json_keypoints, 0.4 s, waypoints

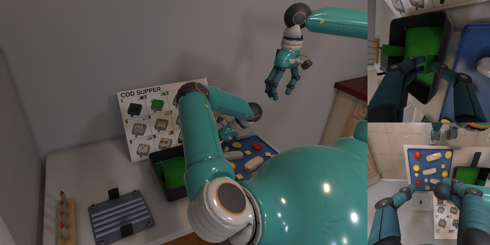R 321 -188 359, 0 0 -100, 0 100 0, 50, tips 0 -34 146, 12 33 147, -12 33 147. L 456 -7 85, 30 56 -77, 8 -82 -57, 8, tips 0 12 143, 12 -13 146, -12 -13 146. Base. Camera -214 461 712, 75 -40 -52, -47 -88 0
{"right": {"points": [320.6, -188.1, 478.7, 320.6, -222.9, 358.7, 320.6, -153.1, 358.8], "thumb": [0.0, -34.2, 145.7], "index": [11.5, 32.8, 146.8], "middle": [-11.5, 32.8, 146.8]}, "left": {"points": [419.9, -74.3, 177.2, 456.7, -18.0, 76.8, 454.4, 4.8, 92.7], "thumb": [0.0, 12.0, 143.0], "index": [11.5, -13.4, 146.2], "middle": [-11.5, -12.6, 145.7]}, "base": [0.0, 0.0, 0.000]}

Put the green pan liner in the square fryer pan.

{"right": {"points": [320.6, -188.2, 478.8, 320.6, -223.1, 358.8, 320.6, -153.1, 358.9], "thumb": [0.0, -34.0, 145.7], "index": [11.5, 33.2, 146.9], "middle": [-11.5, 33.2, 146.9]}, "left": {"points": [419.6, -74.6, 178.5, 457.0, -25.5, 73.1, 453.4, 11.5, 98.7], "thumb": [0.0, 26.0, 146.5], "index": [11.5, -17.2, 146.4], "middle": [-11.5, -16.2, 146.0]}}
